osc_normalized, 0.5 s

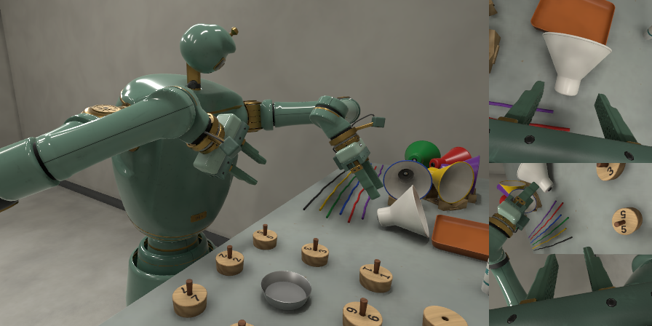R 485 -83 163, 12 80 -59, 4 -60 -80, 36. L 617 192 92, 56 18 -81, 31 -95 0, 70. Camera 903 -511 331, -70 67 -25, 69 72 1

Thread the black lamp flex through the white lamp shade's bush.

[0.000, 0.000, 0.000, 0.000, 0.000, 0.000, 0.35, 0.018, 0.019, -0.118, 0.000, 0.000, 0.000, -0.27]
